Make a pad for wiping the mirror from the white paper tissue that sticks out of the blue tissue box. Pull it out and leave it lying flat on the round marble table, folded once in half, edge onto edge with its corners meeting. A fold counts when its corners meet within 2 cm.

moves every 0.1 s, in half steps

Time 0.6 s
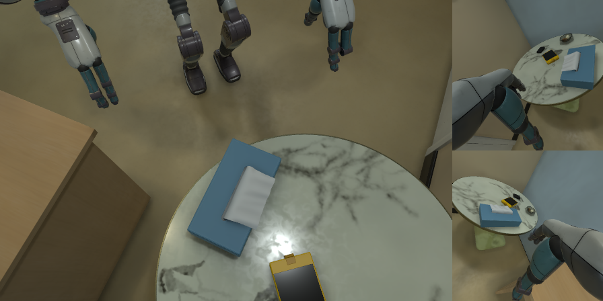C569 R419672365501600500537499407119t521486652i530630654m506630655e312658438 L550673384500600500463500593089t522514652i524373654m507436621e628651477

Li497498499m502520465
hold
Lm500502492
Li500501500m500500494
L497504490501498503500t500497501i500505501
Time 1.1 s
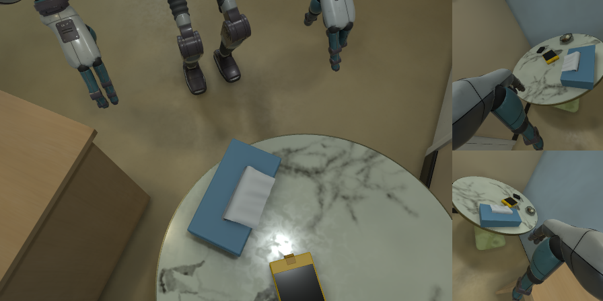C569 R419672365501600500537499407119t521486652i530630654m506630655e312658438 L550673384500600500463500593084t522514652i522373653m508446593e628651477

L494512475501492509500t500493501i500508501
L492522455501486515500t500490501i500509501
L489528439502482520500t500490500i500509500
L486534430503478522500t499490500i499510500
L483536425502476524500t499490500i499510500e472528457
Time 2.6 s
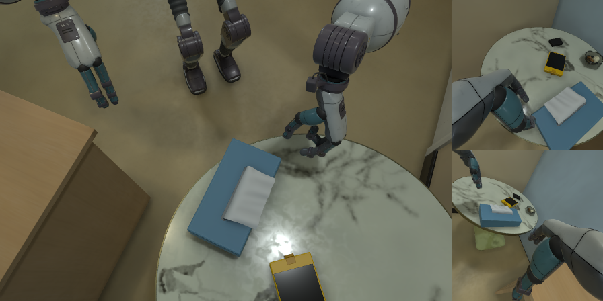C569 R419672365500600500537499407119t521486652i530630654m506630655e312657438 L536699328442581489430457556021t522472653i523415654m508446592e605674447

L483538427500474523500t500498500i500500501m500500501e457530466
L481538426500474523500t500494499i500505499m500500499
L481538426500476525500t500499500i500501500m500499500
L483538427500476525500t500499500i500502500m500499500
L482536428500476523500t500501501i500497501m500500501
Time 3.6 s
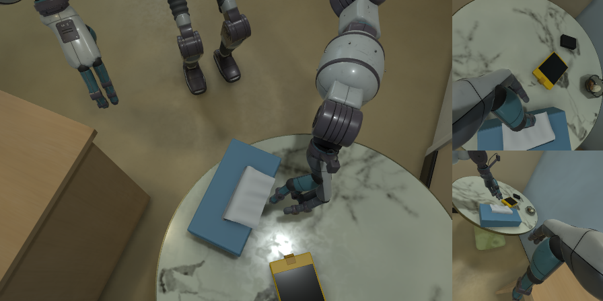C569 R419672365500600500537500407119t521486652i530630654m506630655e312658437 L527714295424557468435430530020t521470653i523414655m508446593e581685431

hold
L500500500
hold
L489508502
L471518509
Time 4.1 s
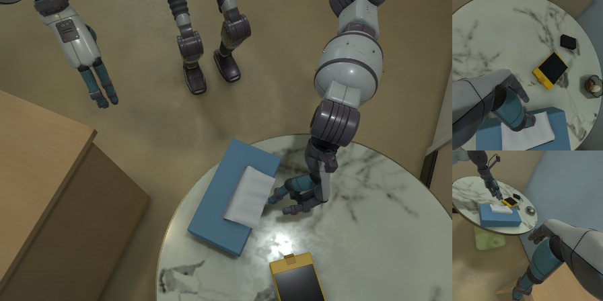C569 R419672365501600500537499407119t521486652i530630654m506630655e312658438 L525715296424557467435430530020t521470653i523414655m508446593e581685431

L456526512
L451530513498500499500
L458532511
L474532508
L489526502
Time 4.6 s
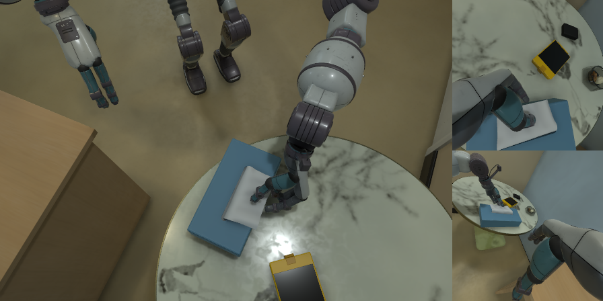C569 R419672365501600500537500407119t521486652i530630654m506630655e312658437 L515723298425557467434431530020t521470653i523414655m508446593e578691432

L497524501
L502520501e501502503
L504510499
L510502495
L518502491t500499500i500501500
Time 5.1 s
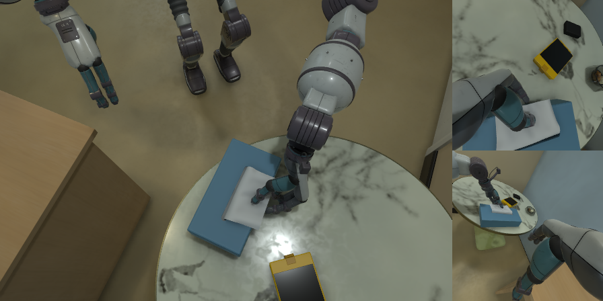C569 R419672365501600500537499407119t521486652i530630654m506630655e312658438 L517727298425557467435431530020t521470653i523414655m508446593e577692433

L520500490
L520498490
L516500495504500508500t500496500i500504500
L508504501508500520500t500494500i500506500
L501504504512500525500i500506500
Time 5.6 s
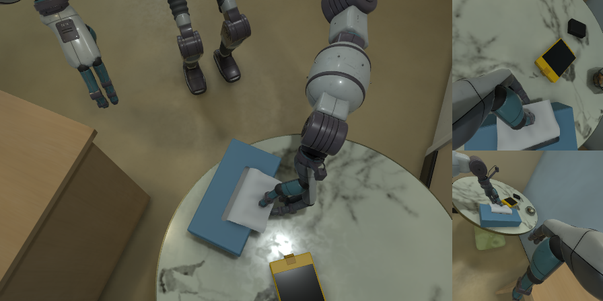C569 R419672365501600500537499407119t521486652i530630654m506630655e312658438 L520727297419550469442423527012t522465653i523419655m508446593e577692432

L497500503514500528500t500495500i501506500
L497496501513500530500t500495500i501505500
L498496499513500530500t500499500i500502500
L500496500509500522500t500495499i501506499m500500499
Lt500498500i500501500m501500500
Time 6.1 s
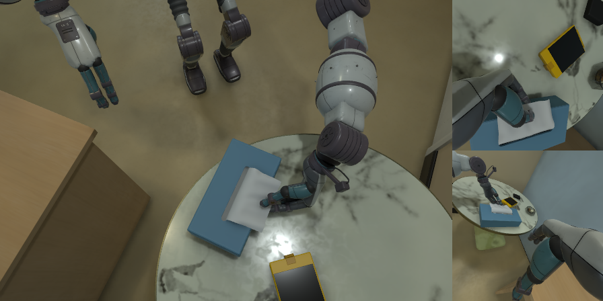C569 R419672365500600500537499407119t521486652i530630654m506630655e312658438 L519725297409533473462409518003t522459653i524427655m508446593e573694431

Lt500497499i500503499m500500499
Lt499500500i499498500m500500501
hold
Lt500500501i500500501
Lt500496500i500504500
Lt500495500i501505500
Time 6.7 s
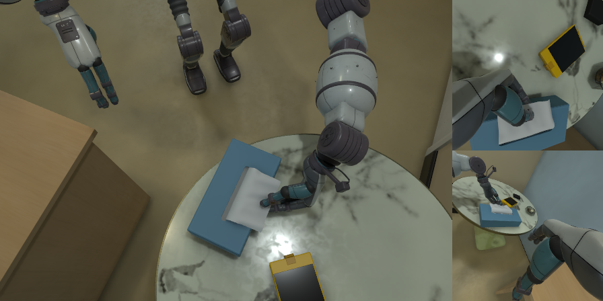C569 R419672365501600500537499407119t521486652i530630654m506630655e312658438 L519725297409533474461410518001t521457653i524427655m509446593e573694431

Lt500495500i501506500
Lt500496500i501505500
Lt500496500i501505500
Lt500495500i501505499
Lt500495500i501506499
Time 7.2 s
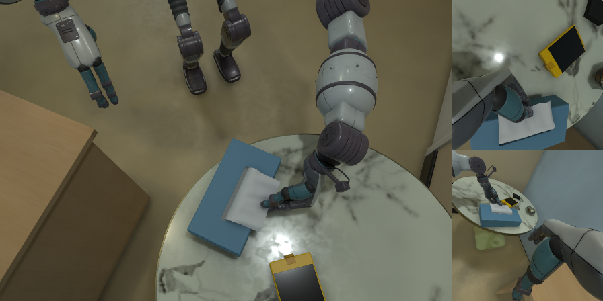C569 R419672365501600500537499407119t521486652i530630654m506630655e312658438 L519725297409533473461410518000t521452654i525433656m509446593e573694431

Lt500493499
Lt500494498m500500499
Lt501492497i501508497m500501496
hold
L500496500499500497500m500500496
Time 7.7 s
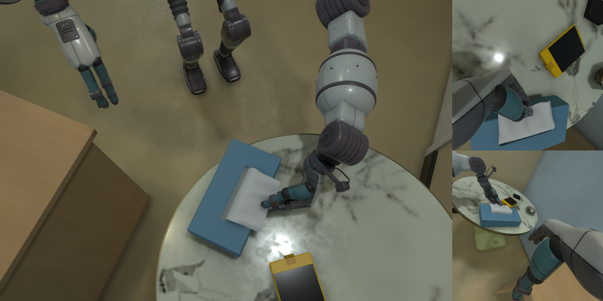C569 R419672365501600500537499407119t521486652i530630654m506630655e312658438 L519725297410533473461410518000t521451654i525432656m509446590e573694431

L497482501496500488500m500500496
L495464502493500478500m500500496
L492454504488500473500i501509498m500500496e525470500
L490450505487500470500t500493498
L487452506487502470500m500499498
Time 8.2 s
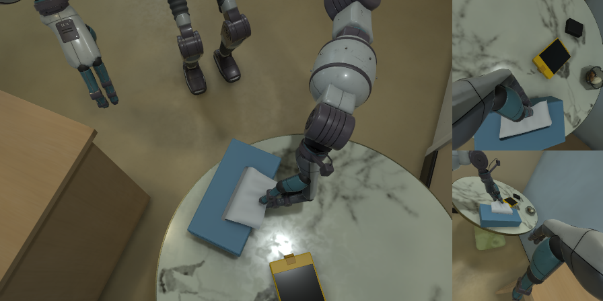C569 R419672365501600500537499407119t521486652i530630654m506630655e312658438 L518715298419550469442423526000t521452654i525433656m509446584e578689431

L483456507487502470500
L480462510487500470500
L475460511487500470500
L470464513487500470500
L468464514487500470500e502470488
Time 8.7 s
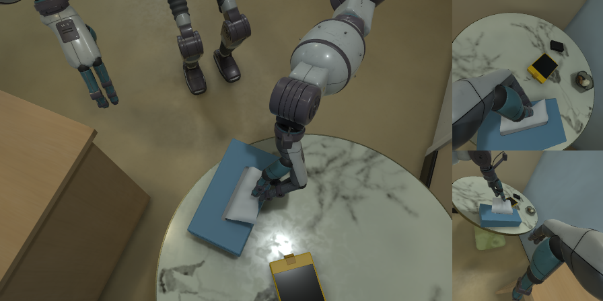C569 R419672365501600500537500407119t521486652i530630654m506630655e312658438 L512705301436566462423446535000t521452654i525433656m509445583e580682430

L468468514487500470500e500468487
L466468514485502470500
L461468516487502470500
L461468516487500470500
L463468515487500470500
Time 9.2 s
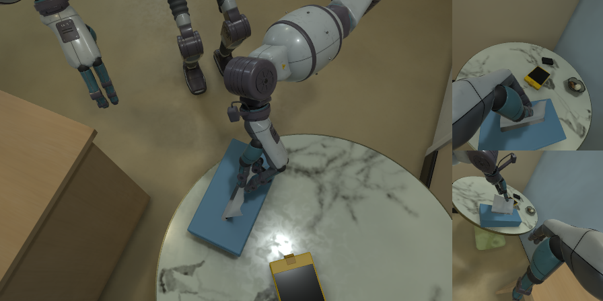C569 R419672365500600500537500407119t521486652i530630654m506630655e312658438 L504697304456576452412475541000t521452654i525433656m509445583e578674426

L468462514487500470500
L477448511492500480500e487458481
L485438506497500490500e493456485
L496446501499500496500e495466490
L498460499499500497500e498476495
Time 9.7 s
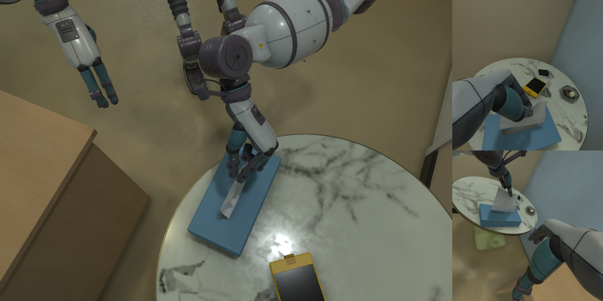C569 R419672365501600500537499407119t521486652i530630654m506630655e312658438 L500683306467578448410489541000t521452654i525433656m509445583e575665422

L500480500
hold
hold
hold
hold
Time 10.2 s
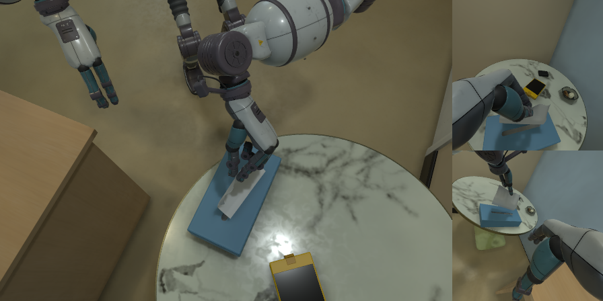C569 R419672365501600500537500407119t521486652i530630654m506630655e312658438 L500681306467578447410490542000t521452654i525433656m509445583e575663421

hold
Rt500503501i500497501m500497500 L523502501
Rt500506501i500493501m500493500 L547502503502498501500
Rt500509501i500490501m500490500 L576504505503496503500e545504528
R503500499500498500500t500510500i500490500m500489500 L593504506502494505500e555502536
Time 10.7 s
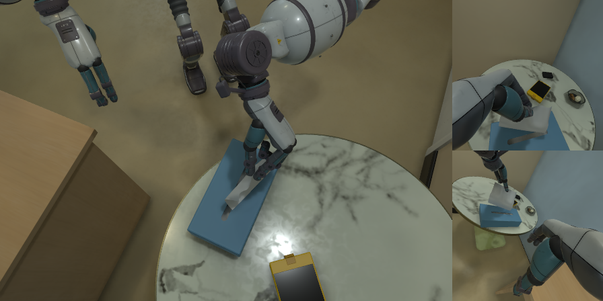C569 R419672365501600500537499407106t522495653i530620655m506621654e312658438 L512682307467579448409488539000t521452654i525433656m509445583e581664425

R515504494498492499500t500510500i500491500m500490500 L603504508503494503500e559502539
R532508488496484501500t500511500i500491500m500490500 L603504508505494504500e556504540
R547512480493476502500t500506500i500496500m500495500 L604506504505494504500e552504541
R560514474492468499500t500506500i500497500m500495500 L607508503503494503500e548502540
R567518472490464499500i500497500m500496500 L604516497503494503500e542504538
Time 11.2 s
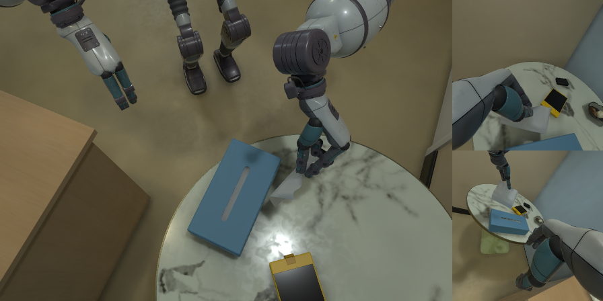C569 R431675360500600495556495417083t522507653i530610655m506610654e312641435 L540684309467579449407484534000t521452654i525433656m509445583e596665436

R568520473490462499500t500505500i500498500m500498500 L599522489502496505500e535506533
R567518470490462499500t500501500i500501500m500499500 L592528478504498506500
R568518468491462497500i500501500 L589534473504498506500
R568518468491462497500i500498500m500499500 L582540471502498505500
R567520470491464497500 L575548471502500505500e507514511
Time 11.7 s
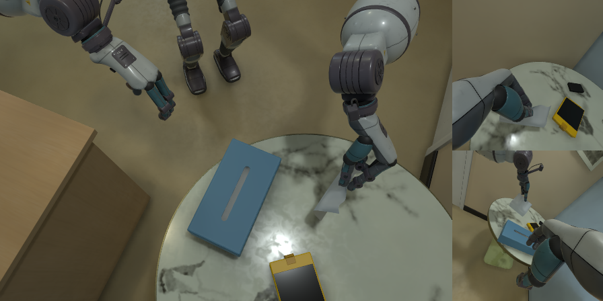C569 R450680352503599487581490442079t522509653i530608655m506608655e324609424 L564693302464580452408477532000t521452654i525433656m509445583e601668442

R567518470489464496500 L551558479501500504500e504516508
R568518468491462497500 L524566491
R568518468490462499500 L500572500
R568520468490462499500 L487570508497500497500
R567520470491462497500 L473562516496500492500e500530513
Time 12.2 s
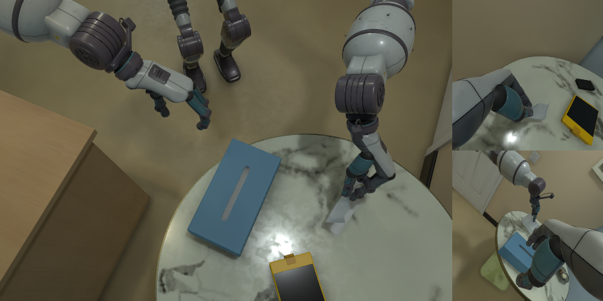C569 R469685343509598480596486475078t522509653i530607655m506607655e340600408 L567711302464579451408477532000t521452654i525433656m509445583e601675444

R565518469491462497500 L463554521494500492500e501526511
R565518469491462497500 L456544523496500494500
R568520468490462499500 L455538527498500495500
R568520468490464499500 L454526529501500498500
R567518470490464499500 L452520530501500503500
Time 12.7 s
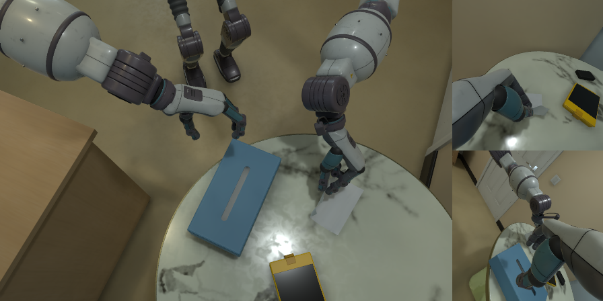C569 R487690335517596476598485511078t522509653i530607655m506607655e354611392 L556721309467580449407482532000t521452654i525433656m509445583e601682447

R565518469491462497500 L450512528502500505500e497510501
R565520469491462497500 L453510526506500508500e496506499
R565522469490464499500 L468512519510500514500e496506501
R567522470489464501500 L484518509514500522500e496508501
R566526474491464501500 L501522503516500527500
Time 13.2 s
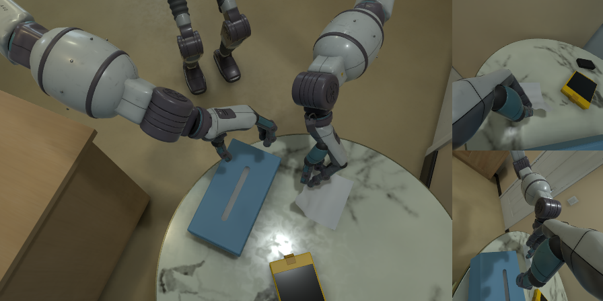C569 R506695327526593476588487546078t522509653i530607655m506607655e372624378 L546725314457578455410468530000t521452654i525433656m509445583e600685447

R560534478492464499500 L508522496518502529500
R557542481490464499500 L511522491519502532500
R556548485490464499500 L511522491519500532500
R556554490489464501500 L515520493519500530500
R553556493489466501500 L517520493518500529500
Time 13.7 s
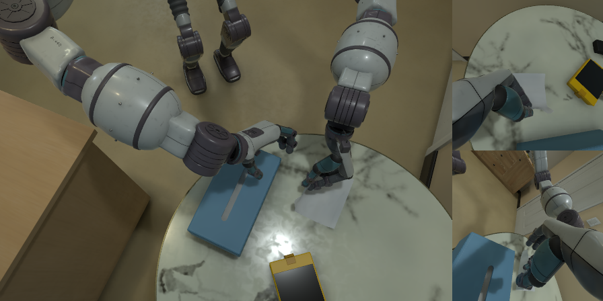C569 R522708323535591478566492574078t522509653i530607655m506607655e393637370 L549731313435569468424439522000t521452654i525434656m509445583e597688446

R542546493491474501500 L515518493516500529500
R527532494496482501500 L513516494515500524500e487500487
R513514498498490499500 L508506496508500513500
L503500499
hold
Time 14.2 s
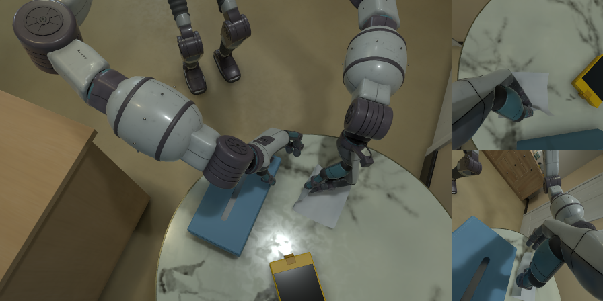C569 R527713322538590480557494582078t522509653i530607655m506607655e404643368 L550733312426561474434427516000t521452654i525434656m509445583e595689444

hold
L500502500
hold
L500502500
R498500499 L501502498
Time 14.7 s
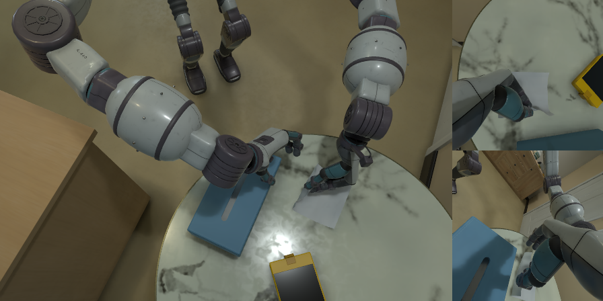C569 R527713322538591480557494582078t522509653i530607655m506607655e403643368 L550733312426562474434427516000t521452654i525434656m509445583e595689444

hold
hold
hold
hold
hold
hold
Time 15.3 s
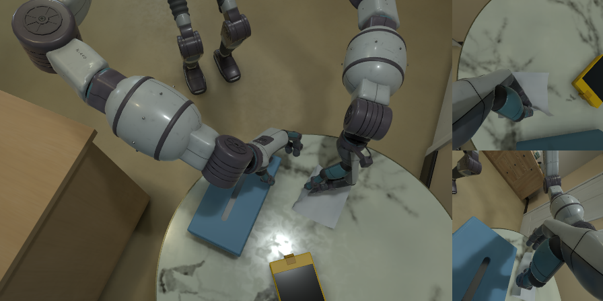C569 R527713322538591480557494582078t522509653i530607655m506607655e403643368 L551734311426562474434427516000t521452654i525434656m509445583e595689444

hold
hold
hold
hold
hold
hold
